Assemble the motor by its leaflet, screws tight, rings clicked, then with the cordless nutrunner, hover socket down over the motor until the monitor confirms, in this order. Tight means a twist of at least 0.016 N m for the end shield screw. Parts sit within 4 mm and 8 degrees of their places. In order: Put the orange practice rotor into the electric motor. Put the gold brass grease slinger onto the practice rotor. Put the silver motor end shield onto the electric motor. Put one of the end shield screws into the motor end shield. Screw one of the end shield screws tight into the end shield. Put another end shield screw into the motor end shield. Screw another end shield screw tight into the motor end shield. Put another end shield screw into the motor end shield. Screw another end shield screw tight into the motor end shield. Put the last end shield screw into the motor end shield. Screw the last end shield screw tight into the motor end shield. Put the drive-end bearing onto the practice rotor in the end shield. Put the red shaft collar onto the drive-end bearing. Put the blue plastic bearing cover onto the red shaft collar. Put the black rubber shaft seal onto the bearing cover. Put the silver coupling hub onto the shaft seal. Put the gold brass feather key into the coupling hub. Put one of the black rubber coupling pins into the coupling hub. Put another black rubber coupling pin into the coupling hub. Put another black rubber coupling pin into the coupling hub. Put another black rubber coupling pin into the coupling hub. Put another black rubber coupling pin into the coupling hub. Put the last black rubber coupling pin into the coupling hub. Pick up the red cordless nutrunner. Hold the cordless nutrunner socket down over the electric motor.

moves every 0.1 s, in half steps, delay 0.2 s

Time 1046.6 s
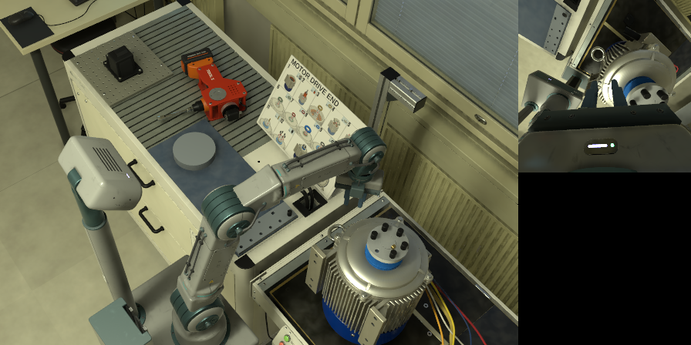C553 R567840480500600500597500477024e491788439

R455562580500512500500
R456570576502514499500
R460578568502516499500
R463584564502518501500
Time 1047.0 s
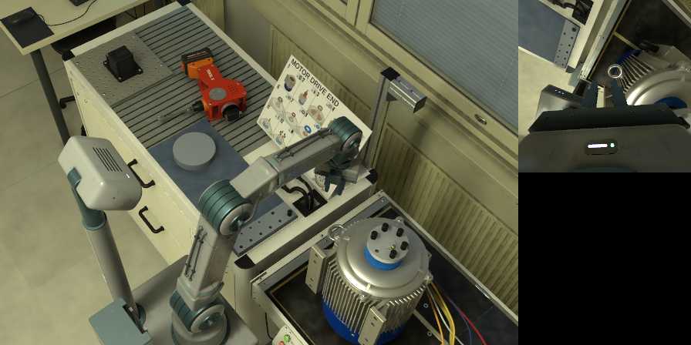C553 R557852498500600499595500469024e490789442

R467588556501520502500
R470594551500520500500
R473596546502520499500
R474598542502522499500
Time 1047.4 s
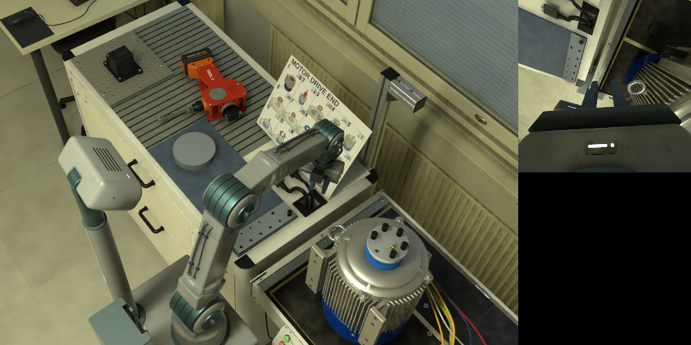C553 R550870510500600499590500456024e492790448

R475600540500522500500
R477600539500522500500
R478602541502522499500
R475600540502522499500e516530560
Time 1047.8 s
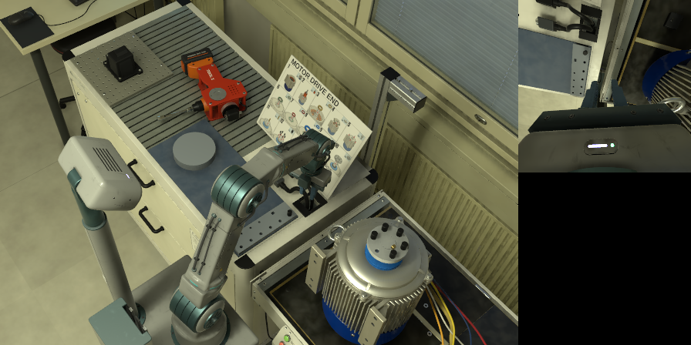C553 R544891519500600499582500443024e496794456

R475600540500522500500
R475600540500522500500
R477602539502522499500
R480588534502520499500
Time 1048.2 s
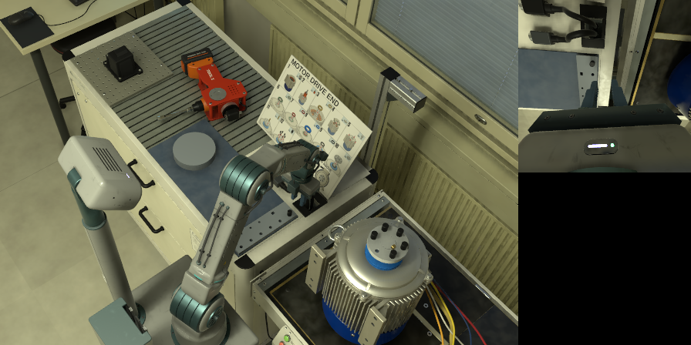C553 R539912528500600499572500430024e499800468

R486564524500514500500
R491538515500508500500
R496518507502504499500
R499506502
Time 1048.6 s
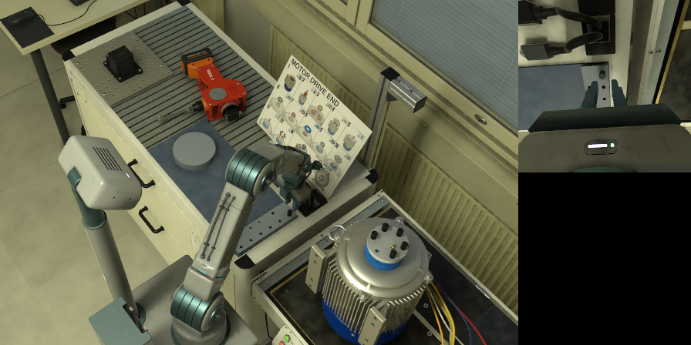C553 R536928534499600499562500422024e502809480

hold
R500500500
hold
hold
hold
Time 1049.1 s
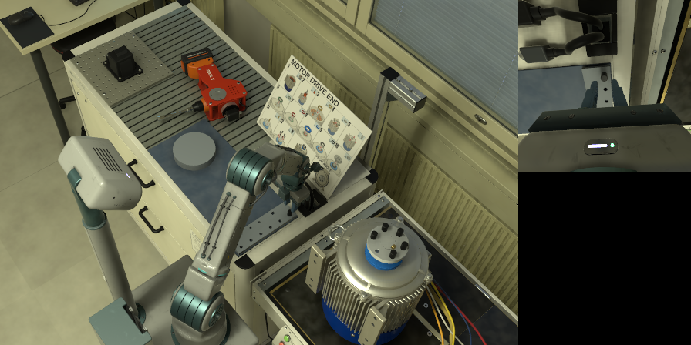C553 R536930535500600500561500421024e503810482

R500514500
R500530500
R500540500
R501538502499502498500
R500530500
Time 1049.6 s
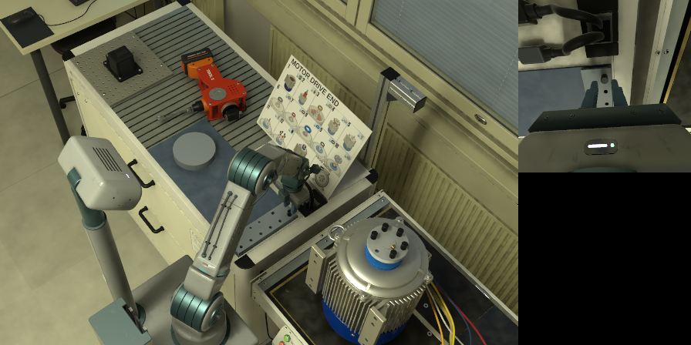C553 R536934535500600500561500421024e503811483

R500520500500500500500
hold
R500504500
hold
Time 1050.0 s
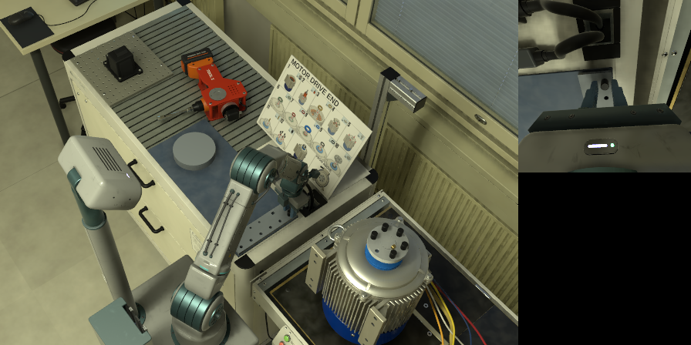C553 R536939535500600500561500421024e505815486

R500500500500500500476
hold
hold
hold
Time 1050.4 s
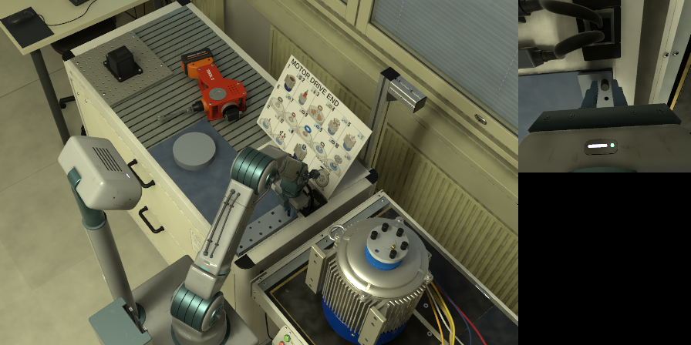C553 R536939535500600500561500421024e505815486

hold
hold
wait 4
R500484500
R500466500
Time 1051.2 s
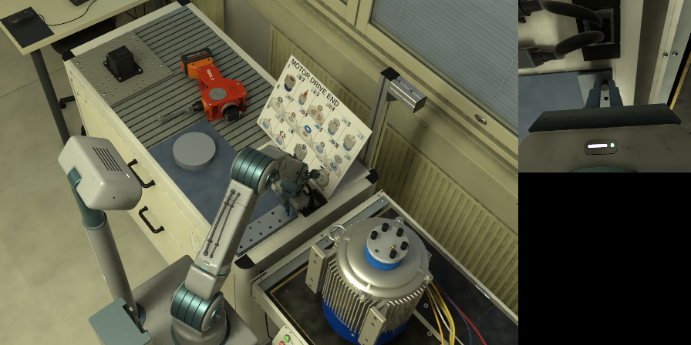C553 R536939535500600500561500421014e505815486

R505448495
R512434489
R524420479
R532408473
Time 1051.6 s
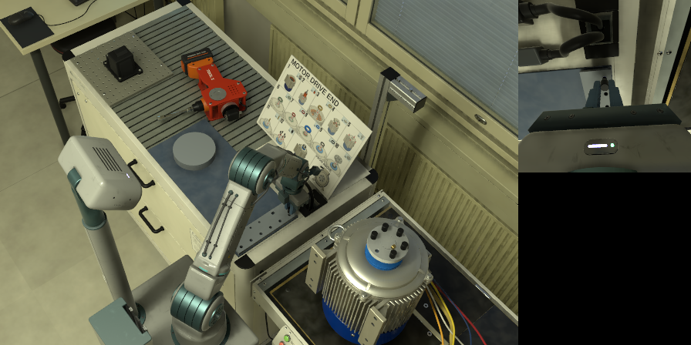C553 R536933535500600500561500421014e503812483

R538402465
R540400463
R539398461
R537398461
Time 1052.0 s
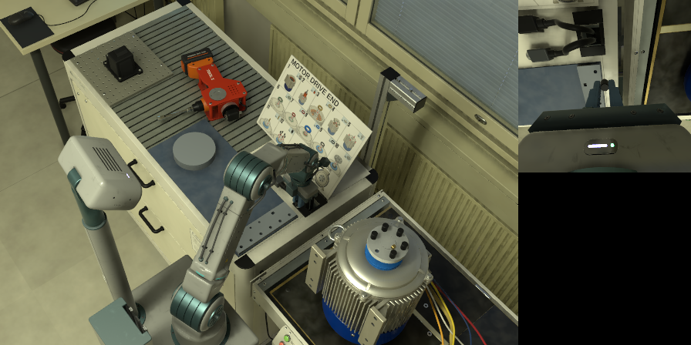C553 R542915529500600500561500421014e501803473

R537398461
R539400459
R538400457
R537400453
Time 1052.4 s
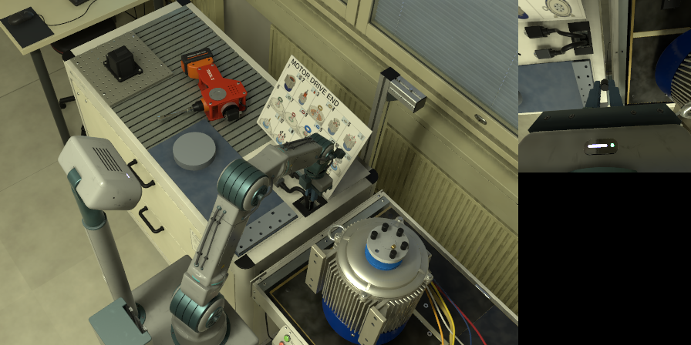C553 R550894521500600500561500421014e498797462

R537402451
R538404449
R539408444
R540412440
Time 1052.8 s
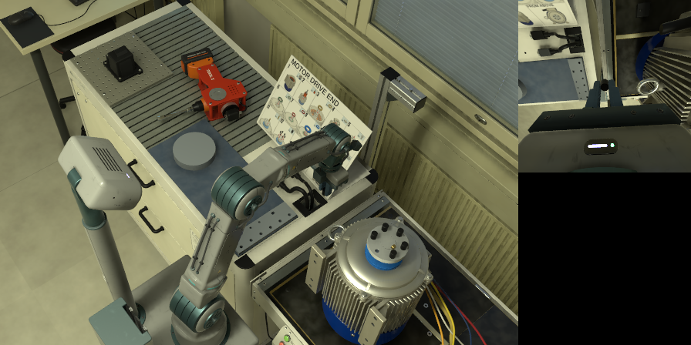C553 R557873512500600500561500421014e496793454

R540416434
R541422427
R541428421
R540432415
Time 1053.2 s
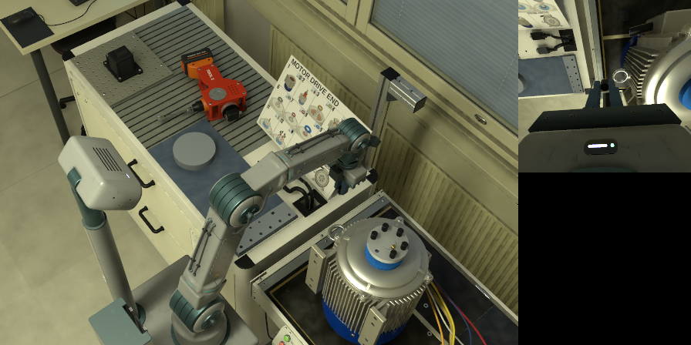C553 R565854499500600500561500421014e495791448

R536438410
R535444406
R532454401
R528464395
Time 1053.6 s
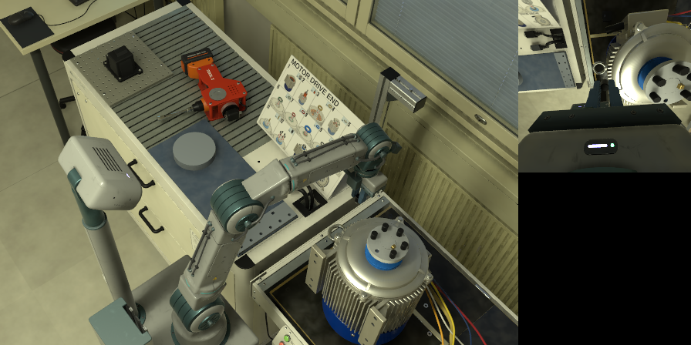C553 R574840482500600501561500421014e496790443

R525478390498502501500
R521490391
R515502415
R507510447
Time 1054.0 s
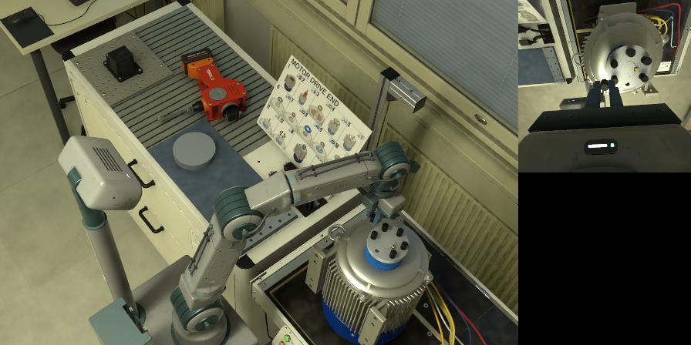C553 R580832461500600500561500421014e497790438

R502512475
R500510494
R500508500
hold
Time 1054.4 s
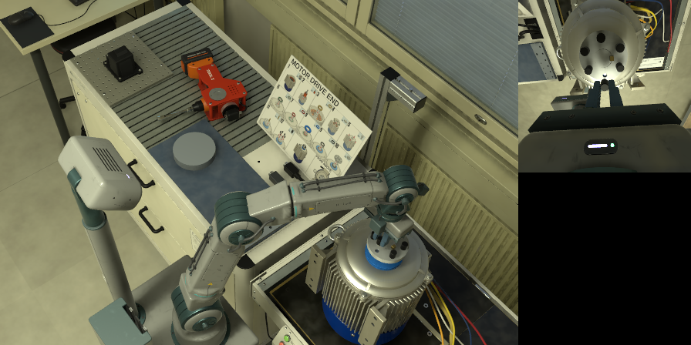C553 R582834448500600500561500421014e496789435

R500502500
hold
hold
hold
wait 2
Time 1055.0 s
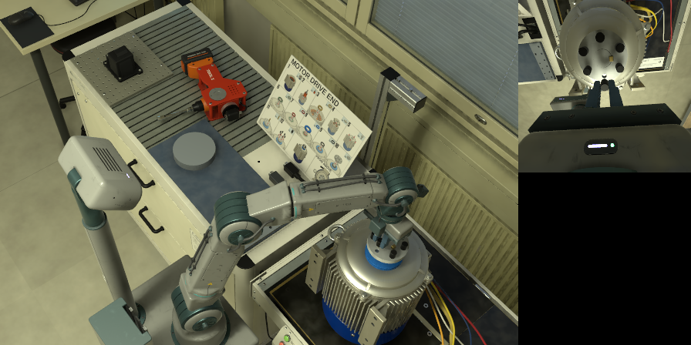C553 R582835448500600500561500421014e496789435

hold
R500502500
R500504500
R500508500
R500510500
R500512500
R501512502
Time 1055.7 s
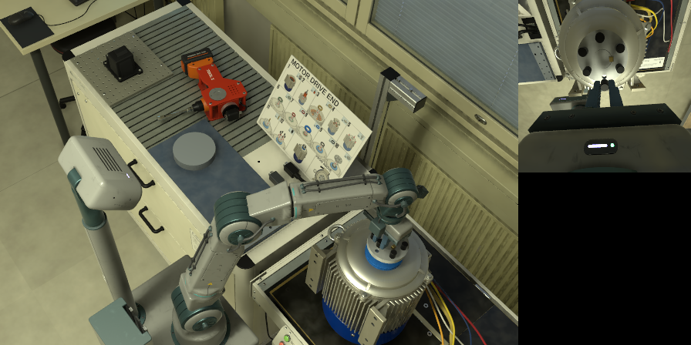C553 R582836448500600500561500420014e496789435

R501510502
R500510500
R500510500
R500508500500498500500
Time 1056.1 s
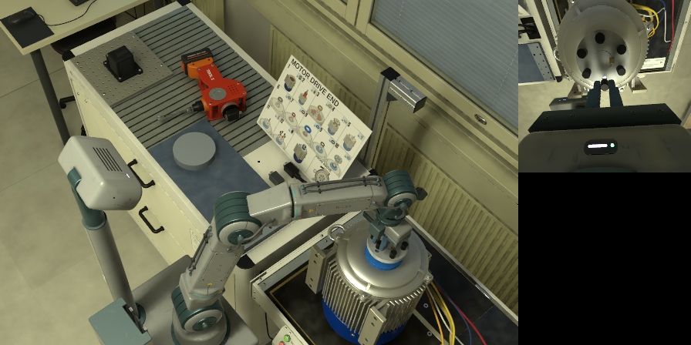C553 R582838448500600500561500420014e496789435

R500508500500490500500
R500508500500476500500
R500506500500464500500
R500506500500460500500
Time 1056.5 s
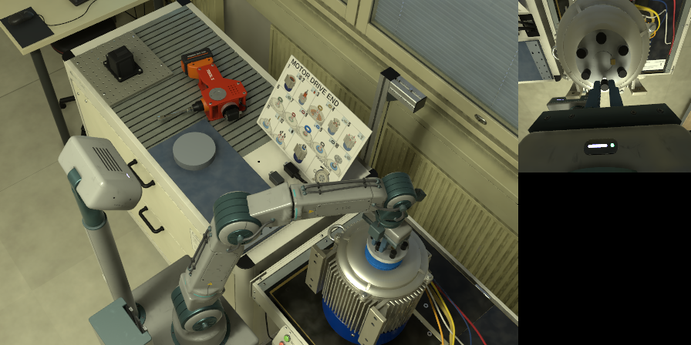C553 R582840448500600500565500424014e496789435

R499506498500460500500
R500508500500460500500
R500508500500460500500
R500506500500460500500
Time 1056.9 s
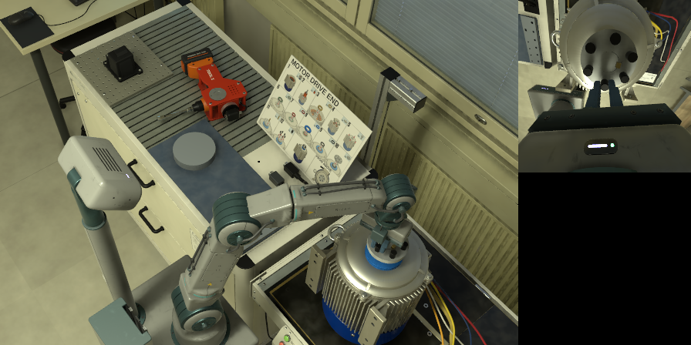C553 R582841448500600500583500445014e496789435

R500504500500460500500
R500502500500460500500
R500502500500468500500
R500500500500484500500
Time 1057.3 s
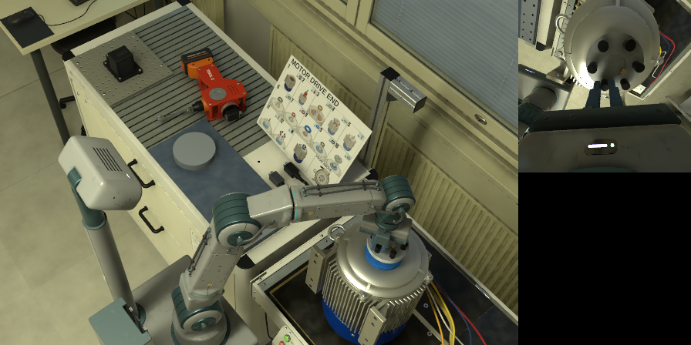C553 R582843448500600500596500471014e496789434

hold
R500500500500500500500
hold
R500500500500500500510
hold
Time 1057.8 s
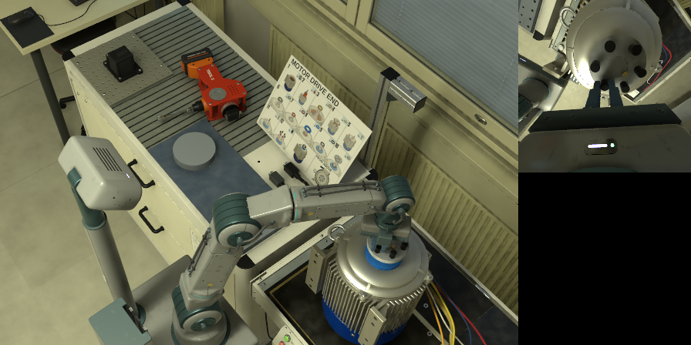C553 R582843448500600500598500482014e496789434

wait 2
R500492500
R500478500
R500462500
R500450500
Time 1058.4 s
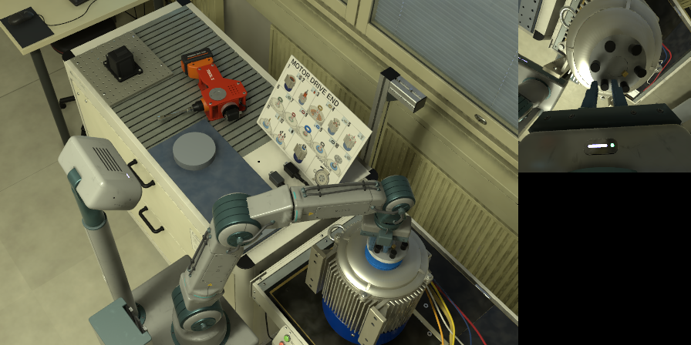C553 R582842448500600500598500482024e496789434

R500452500
R500464500
R500478500
R502490499
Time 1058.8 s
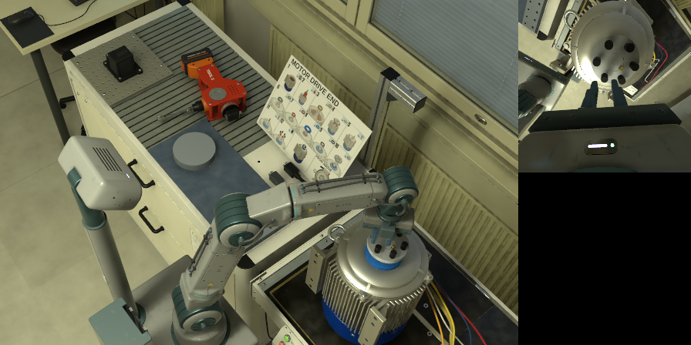C553 R582833448500600500598500482024e496789434

hold
hold
hold
B499500502
